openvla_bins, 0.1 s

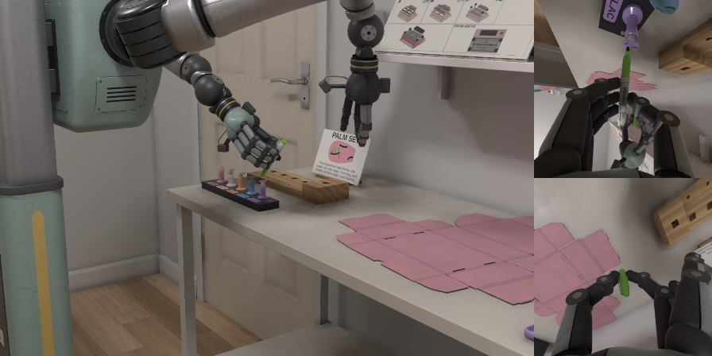R 209 -90 1527, 0 94 33, -8 -33 94, 5, tips 0 -12 144, 23 89 140, 0 10 145, -23 78 145. L 10 -52 1614, 64 70 -32, 60 -19 78, 6, tips 0 13 144, 23 -11 146, 0 -11 146, -23 -11 146. Base. Camera 448, -1 -97 -23

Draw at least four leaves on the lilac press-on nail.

128 128 128 128 128 128 0 128 128 128 128 128 128 128 128 128 128 128 128 128 127 129 127 127 127 0 128 128 128 128 128 128 128 128 128 128 128 128 128 128 128
